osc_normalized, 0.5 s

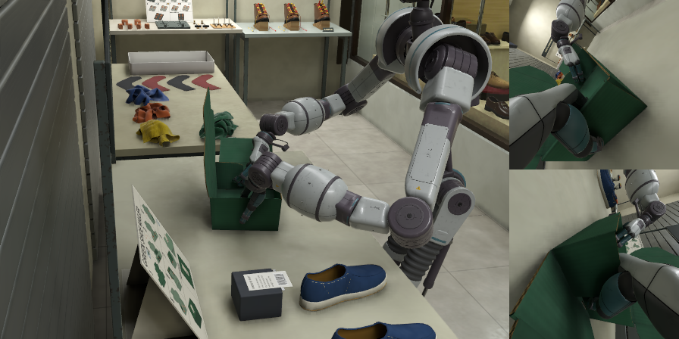R 611 -166 43, 66 0 -75, 0 100 0, 0, tips 23 48 152, 30 65 154, 6 65 154. L 605 130 52, 37 -6 -93, 6 100 -4, 34, tips 21 -30 153, 30 -85 155, 6 -85 155. Base. Camera 693 1938 945, -6 -92 -38, -100 5 3

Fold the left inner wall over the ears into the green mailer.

[-0.002, 0.004, 0.023, 0.003, 0.034, -0.004, 1.00, 0.000, 0.000, 0.000, 0.000, 0.000, 0.000, 0.000, 0.000, 0.000, -0.001, 0.004, -0.013, 0.008, -0.009, 0.000, 0.49, 0.005, -0.012, -0.001, 0.005, 0.009, 0.006, 0.000, 0.000, 0.000, 0.000, 0.000, 0.000]
